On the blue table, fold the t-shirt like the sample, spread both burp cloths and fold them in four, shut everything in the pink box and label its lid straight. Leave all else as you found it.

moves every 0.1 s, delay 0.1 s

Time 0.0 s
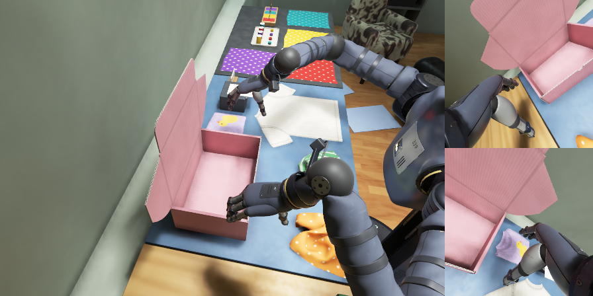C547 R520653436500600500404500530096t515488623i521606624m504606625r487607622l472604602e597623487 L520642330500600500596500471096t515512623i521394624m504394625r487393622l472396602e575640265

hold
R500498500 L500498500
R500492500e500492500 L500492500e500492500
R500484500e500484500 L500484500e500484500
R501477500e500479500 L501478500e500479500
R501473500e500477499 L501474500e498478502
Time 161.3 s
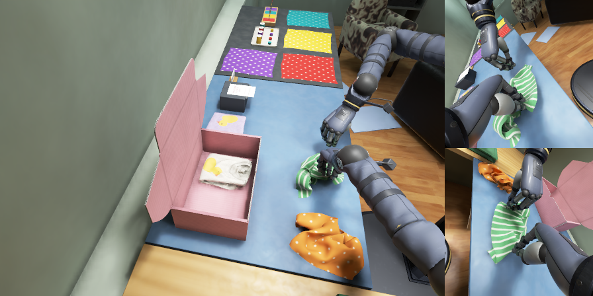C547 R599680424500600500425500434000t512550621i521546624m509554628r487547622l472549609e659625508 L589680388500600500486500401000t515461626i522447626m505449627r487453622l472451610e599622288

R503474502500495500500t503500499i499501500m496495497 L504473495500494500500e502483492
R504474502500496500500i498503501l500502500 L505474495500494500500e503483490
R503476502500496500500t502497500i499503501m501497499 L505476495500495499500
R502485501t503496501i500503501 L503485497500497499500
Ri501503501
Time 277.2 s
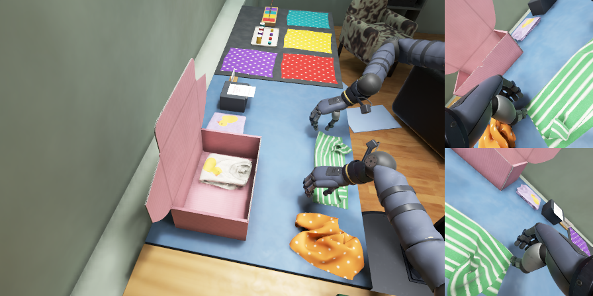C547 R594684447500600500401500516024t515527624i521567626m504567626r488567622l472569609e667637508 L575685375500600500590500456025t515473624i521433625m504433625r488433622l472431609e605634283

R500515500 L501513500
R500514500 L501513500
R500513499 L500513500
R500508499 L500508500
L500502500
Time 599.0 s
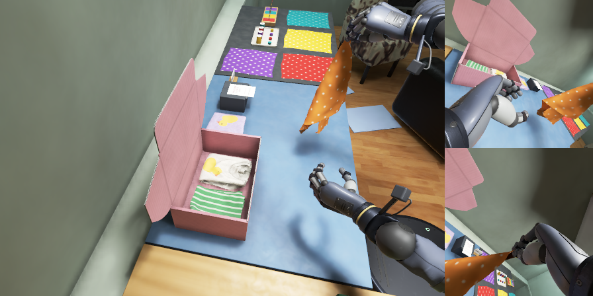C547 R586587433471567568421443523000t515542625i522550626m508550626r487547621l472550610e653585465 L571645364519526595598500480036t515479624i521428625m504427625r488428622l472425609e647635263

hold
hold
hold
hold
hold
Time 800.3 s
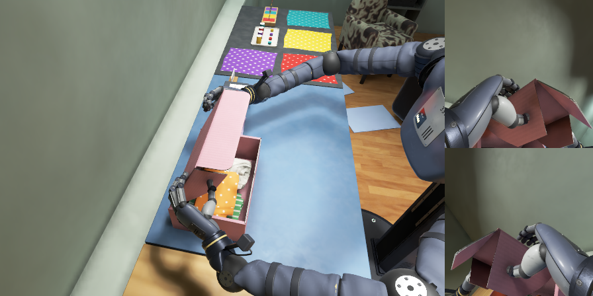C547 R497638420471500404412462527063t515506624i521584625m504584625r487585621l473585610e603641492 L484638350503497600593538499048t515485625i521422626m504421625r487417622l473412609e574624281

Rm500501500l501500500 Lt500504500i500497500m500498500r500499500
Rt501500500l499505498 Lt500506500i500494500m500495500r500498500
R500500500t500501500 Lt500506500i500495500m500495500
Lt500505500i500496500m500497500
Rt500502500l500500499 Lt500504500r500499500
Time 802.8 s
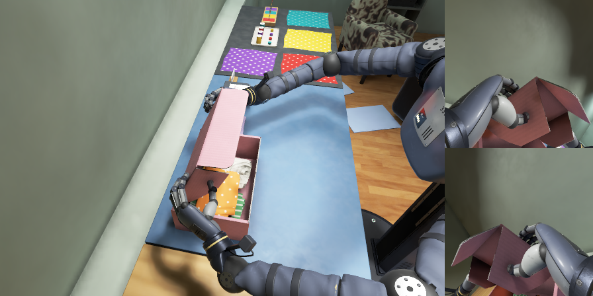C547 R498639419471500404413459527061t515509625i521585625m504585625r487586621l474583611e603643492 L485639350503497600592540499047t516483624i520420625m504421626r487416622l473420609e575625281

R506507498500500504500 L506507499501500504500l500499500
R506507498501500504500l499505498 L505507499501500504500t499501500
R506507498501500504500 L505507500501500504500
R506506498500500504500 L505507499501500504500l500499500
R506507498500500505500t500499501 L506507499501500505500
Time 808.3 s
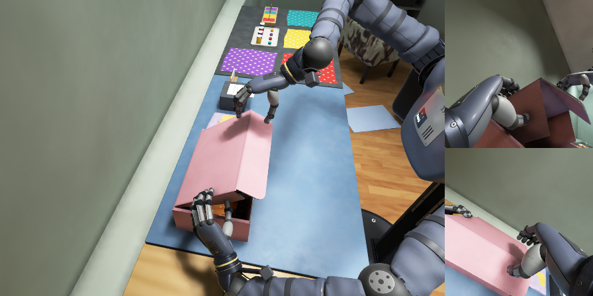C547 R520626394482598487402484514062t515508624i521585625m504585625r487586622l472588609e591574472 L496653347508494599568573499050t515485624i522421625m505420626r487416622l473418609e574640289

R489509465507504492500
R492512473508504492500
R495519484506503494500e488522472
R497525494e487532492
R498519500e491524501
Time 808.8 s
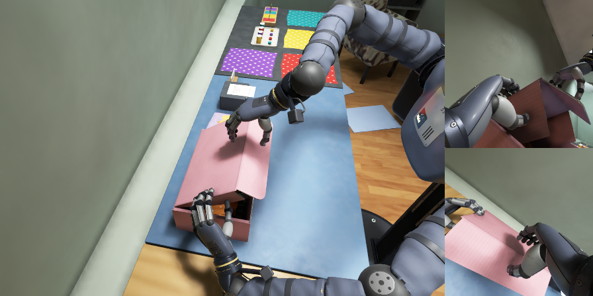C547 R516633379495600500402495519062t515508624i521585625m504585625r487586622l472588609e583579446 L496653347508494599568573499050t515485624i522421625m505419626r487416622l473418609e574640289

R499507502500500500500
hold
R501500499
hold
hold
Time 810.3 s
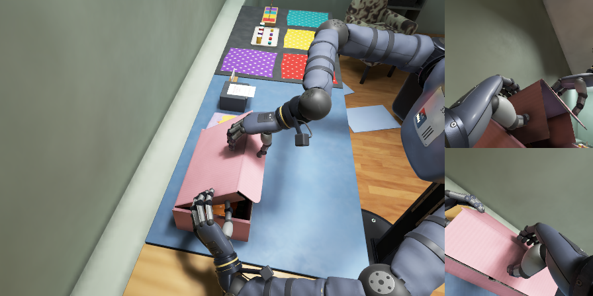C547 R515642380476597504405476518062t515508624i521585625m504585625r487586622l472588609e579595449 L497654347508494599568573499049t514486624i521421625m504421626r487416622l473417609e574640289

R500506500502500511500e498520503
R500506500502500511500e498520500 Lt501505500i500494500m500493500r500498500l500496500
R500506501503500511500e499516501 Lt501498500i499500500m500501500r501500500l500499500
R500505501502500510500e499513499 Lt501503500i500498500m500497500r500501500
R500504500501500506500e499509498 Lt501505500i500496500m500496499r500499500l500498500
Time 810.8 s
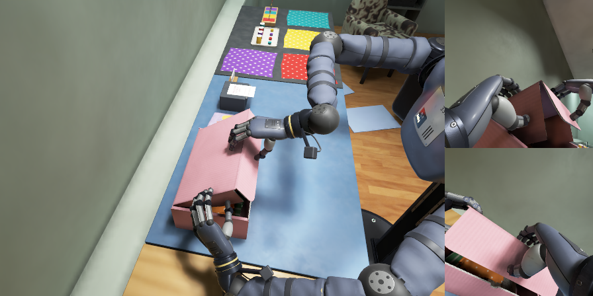C547 R515644380457590508411456516062t515508624i521585625m504586625r487586622l472588609e578604451 L496653347508494599568573499053t514487624i521419625m504419626r488416622l473415609e574640289

Lt501506500
Lt501505500i500497500
hold
hold
L496497486t501510500i500492500m500492501r500491500l499493498
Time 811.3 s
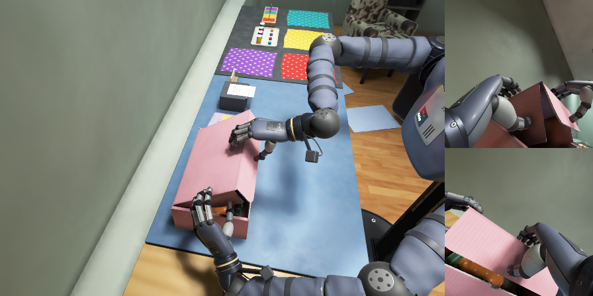C547 R515644380454589508413454516062t514508624i521585625m504586625r487586622l472588609e578607450 L496653347508494599568573499064t515493624i521415625m504414625r487415622l473412609e574639290

L493494473t501520498i500483500m500484500r500486500l499488495
L493493476496500499500t501523496i500481499m500481500r500484500l499486494
Rt501501500 L495494487492501497500l500490495
L495494493488502497500t500503500r500493500
L494495496485502496500t499496502r500496500
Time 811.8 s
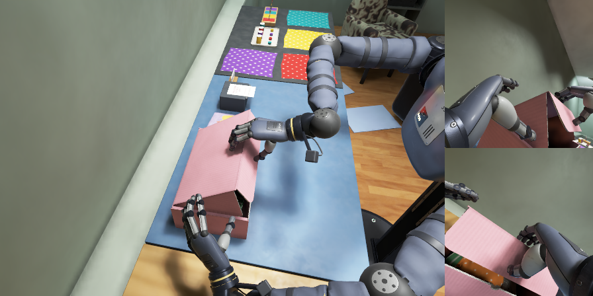C547 R515644380454589508413454516062t514508624i521585625m504586625r487586622l472588609e578606450 L494651338509502600570571493096t516518621i521396625m504394625r487397622l472396603e574636288

L493495497484501496500
L492495497485501496500
L491495498485501496500
L490496500485501496500t500499500
L489496501485501496500
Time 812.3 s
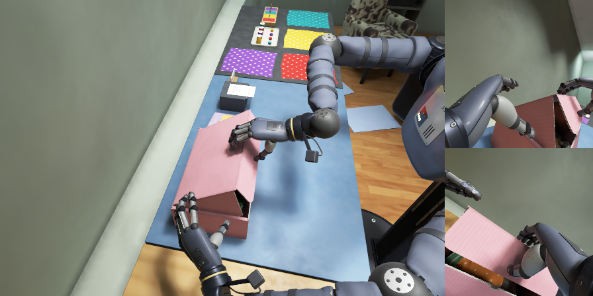C547 R515644380454589508413454516062t515508624i521585625m504586625r487586622l472588609e578607451 L490649336513529595575560472096t515513623i521396625m504393625r487393622l472395602e573626284

L489496502484501496500
Rt502501500 L489496502484501496500
Rt502502501 L489497502485501496500
L489498503485502496500
L489498504485502496500
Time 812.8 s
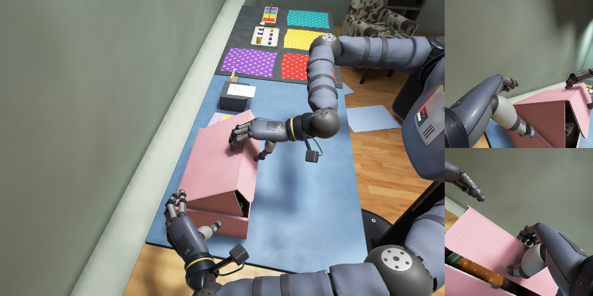C547 R515644380454589508413453516062t515508625i521585625m504586625r487586622l472588609e578607450 L484648337518553583578543455096t515512623i521396625m504393625r487393622l472395602e568617288

L490497505485502500500
Rt501501500 L491498505485503504500
L492499506486504506500
L492500509486504506500
L491501510486504507500
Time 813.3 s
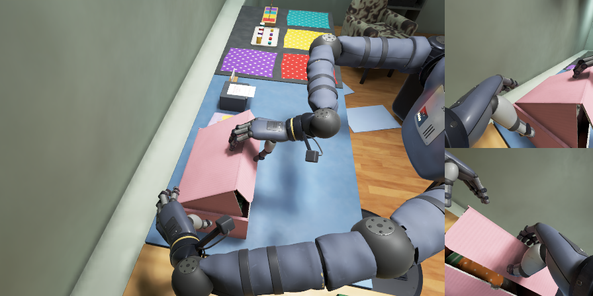C547 R515644380454589508413454516062t515509625i521585625m504586625r487586622l472588609e578606450 L479649339520574564574532441096t515512623i521396625m504393625r487393622l472395602e563610298

L491501511487504507500
L492502512487504507500
Rt500500499 L492503513486504507500
L493504513486505507500
L493504514486505507500
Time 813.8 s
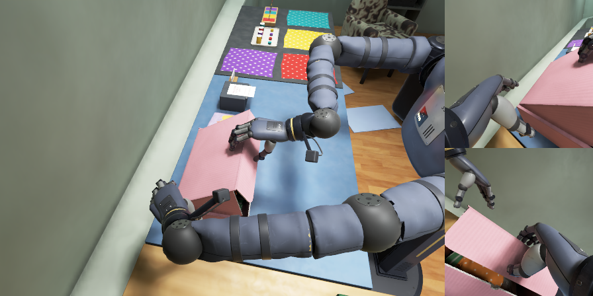C547 R515644380454589508413454516062t515508624i521585625m504586625r487586622l472588609e578606450 L475650344513590541565524428096t515512623i521396625m504393625r487393622l472395602e560606306

L493505513486504507500
L493507512487504507500
L493513512488505507500
L493521512488505508500
L494528511489504508500
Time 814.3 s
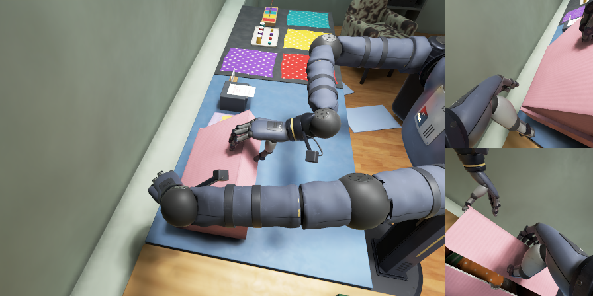C547 R515644380454589508413453516062t515508624i521585625m504586625r487586622l472588609e578607450 L470656350504598517556512418096t515512623i521396625m504393625r487393622l472395602e557603315

L497531508491504506500
Rt500501501 L499532505495502503500
L500529504
L500518502500500501500
hold
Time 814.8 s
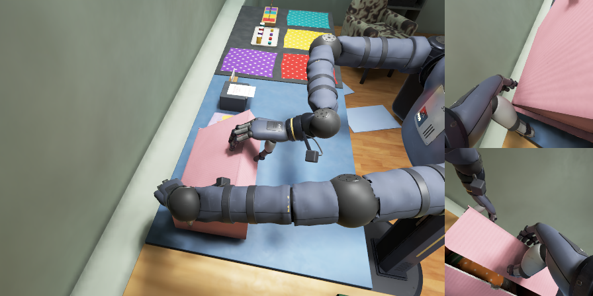C547 R515644380454589508413454516062t515508625i521585625m504586625r487586622l472588609e578606450 L469672353497600506551507415096t515512623i521396625m504393625r487393622l472395602e557609318

Rt500501500
hold
hold
Rt500501500
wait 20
Rt500501499
R499501500500500501500
R498503500501501504500 L503502500
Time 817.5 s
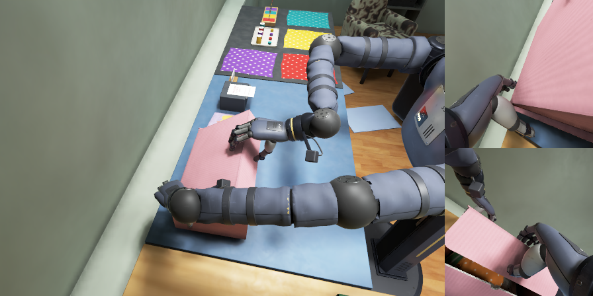C547 R515644380454588508413453516062t515508624i521585625m504586625r487586622l472588609e578607450 L469672353496600506552507415096t515512623i521396625m504393625r487393622l472395602e557609318

R498505500502501506500t500501500e500511498 L505502500499500500500
R499506500502501507500e500514498 L504502500
R500506499501500508500e500514498
R500506499501500509500t501501501e501515500
R501506499502500508500e501516498 Li502500500
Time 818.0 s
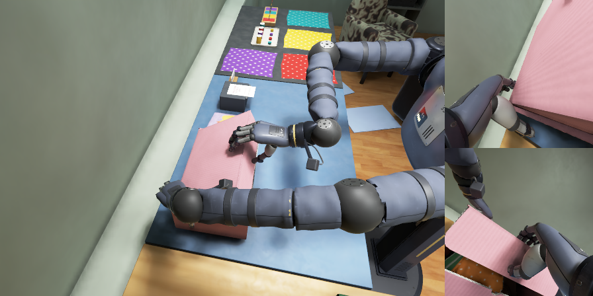C547 R514646379444582511419443516062t514508624i521585625m504586625r487586622l472588609e577611450 L470672353496600506552507415096t515512623i520394624m504393625r487393622l472395602e557608315

R501506499502500508500e501513498
R501508499502500508500e501514497 Li503500500
R500508499501500508500e502516499
R501509499501500508500e502516497
R502509498501500508500e502515496 Li503501500
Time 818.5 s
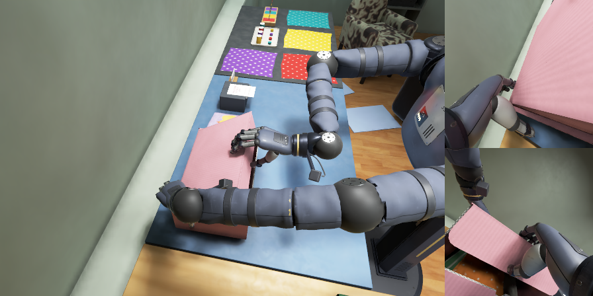C547 R514649379433573513428432514062t514509624i521585625m504586625r487586622l472588609e578619449 L470672353496600506552507415096t515512623i520394624m504393625r487393622l472395602e557607315

R502509498502500507500t502501500e502514496
R501507499501500504500e502511498
Re501505500
Li503499500
Rt502501501
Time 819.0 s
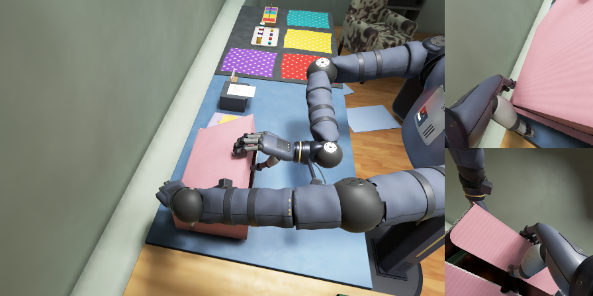C547 R515652378428568514434426513062t514509624i521586625m504586625r487586622l472588609e579624447 L470672353496600506552507415096t515512623i521396625m504393625r487393622l472395602e557607315

Rm500499501 Li503498499
hold
Rt503501500
Rt501501500i500498501m500499500r500495500l500495500 Li502500500
R500503499500500501500t500506499i500495500m500498499r500494500l500494500
R501506498500500503500t500506500e502509498
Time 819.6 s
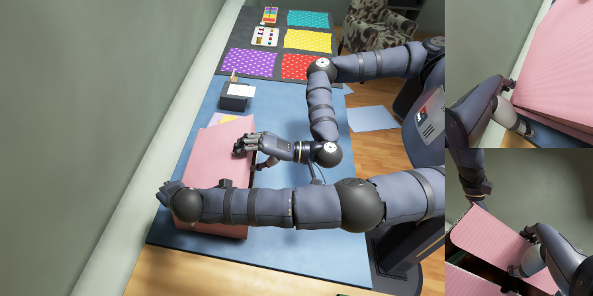C547 R515652378428567514434426513062t515508625i521585626m504585626r487584622l473584609e579624448 L470672353496600506552507415096t515512623i521395624m504393625r487393622l472395602e557607315

R503508498501500504500t501507500r500499500l500498500e503514498
R503509498501500504500t501508500i500496500m500497500l500498500e504516498
R503509498500500504500t501507500e504514499
R503509499500500504500t501504500i500497500m500498500e504513499
R503510499501499503500t501502500i500498500m500499500e504514499
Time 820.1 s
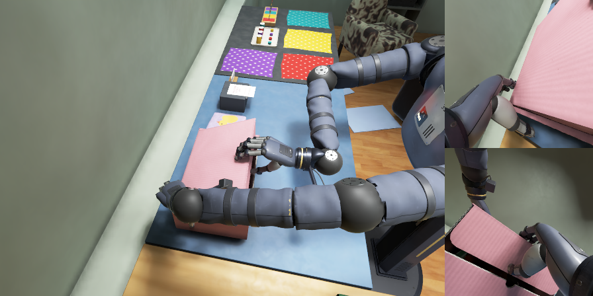C547 R517655378423562515439422512058t514510625i521583625m504584625r487583622l473580609e580631447 L470672353496600506552507415096t515512623i522395624m504393625r487393622l472395602e557607315

R503510499501499503500t501501500e504514499 Li501498499
R502507499t501501500i500499500e504512499
R501504499500500501500t501501500e502506499
hold
Rt501500500m500499500
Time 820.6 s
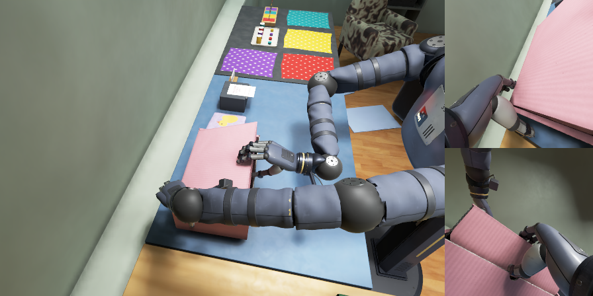C547 R518658377421559515442419511059t514509624i521584625m504584625r487583622l473580609e582636447 L470672353496600506552507415096t515512623i521395624m504393625r487393622l472395602e557607315

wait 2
Rm500499500 Li502497498
hold
Ri500499500r501500500 Li502496498
R501501500499500496500t501500500m500499500r501500500e503507502 Li502496498
R503501499499500492500t500499500i500501500m500501500r500501500l500501500e505512502 Li502496498
R504502499498500490500t500498500i500502500m500502500r499502500l500503500e506514502 Li502496498
R504502499498500489500t500496500i500503500m500503500r499503500l500504500
R503502500498500489500t500494500i500503500m500503500r500503500 Li501496498
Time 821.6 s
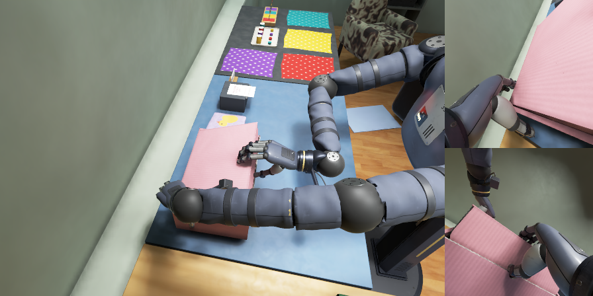C547 R519659377427567514435425513062t514510624i521586625m504587626r487585622l473581609e584640447 L470672353496600506552507415096t515512623i521394624m504393625r487393622l472395602e557607315

R503503499498500489500r500503500l500503500 Li501496498
R504504499498500489500m500501500 Li501496498
R504503500498500489500
R504503500498500489500
R503504500498500490500r500499500e497493500 Li501496498
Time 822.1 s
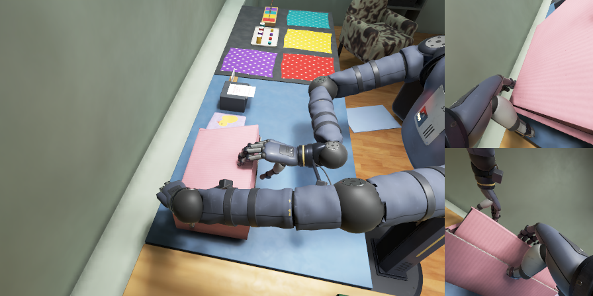C547 R521660377442580511421441515072t514504624i521591625m504591625r487589622l473586609e584641447 L470673353496600506552507415096t515512623i521393624m504393625r487393622l472395602e557607315

R503505499498500491500m500498500e496490502
R503505499498500492500i500498500e496490501
R503507499499500493500i500497500m501497500e498494500 Li501496498
R503509500499500493500e499497501
R503511500499500493500
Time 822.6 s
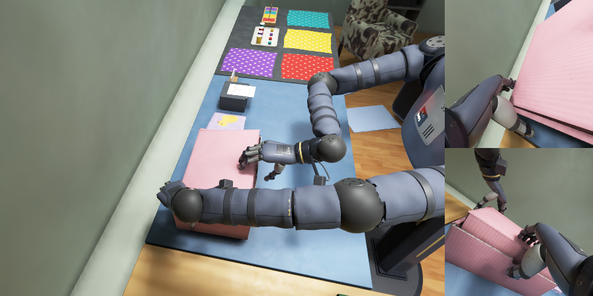C547 R523663376455589509413454517072t514504624i521590625m504591625r487588622l473586609e583637448 L470673353496600506552507415096t515512623i521393623m504393625r487393622l472395602e557607315

R502511500499500494500i500498501m500496500
R501507500499500496500
hold
hold
hold
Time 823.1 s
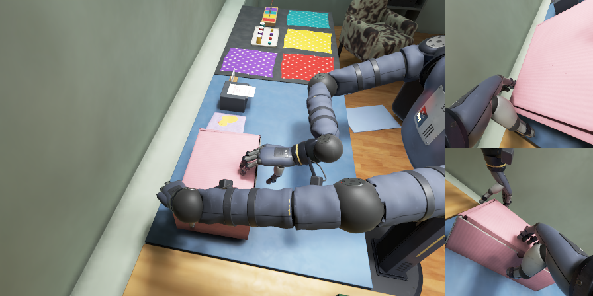C547 R524667376463593507409462517070t514504624i521588625m504590625r487588622l473586609e583638447 L470673353496600506552507415096t515512623i522392623m504393625r487393622l472395602e557608315

Ri500500499
hold
Rm499497499
R500501500i500501500
R500502500
R501503500m500498500
R501504500 Li500496497
R500504500m500499501
R500503500
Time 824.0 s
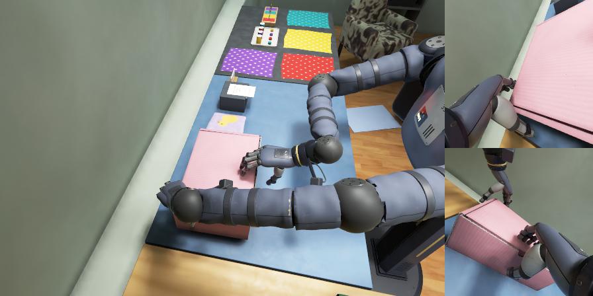C547 R525669376463593507409462517070t514504624i521589625m504589625r487588622l473586609e583639447 L470673353496600506552507415096t515512623i521392623m504393625r487393622l472395602e557608315

R500503500
R500503500 Li500496498
R500504500
R500504500
hold
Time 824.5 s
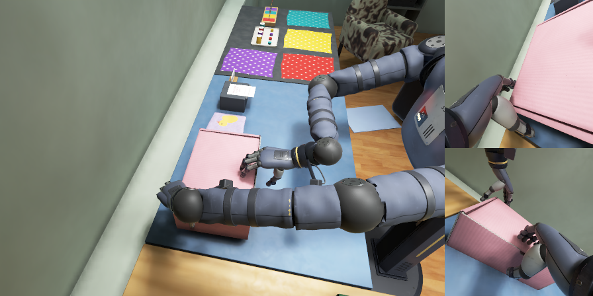C547 R525670376463592507409462517070t514504624i521589625m503589625r487588622l473586609e584639447 L471673353496600506552507415096t515512623i521392623m504393625r487393622l472395602e557608315

Rm501500500
R500501500
hold
Rm500501500
hold
Li501497498
hold
hold
hold
Rm500500501
Li500496498
hold
hold
hold
hold
hold
Li501496498
Rm500501499
hold
hold
hold
hold
Rm500500501
Rm500499501
hold
hold
hold
hold
hold
Rm500499500 Li500496498
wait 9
Rm500498499
hold
hold
Rm500499500
hold
Rm500499501
hold
hold
Li501496498
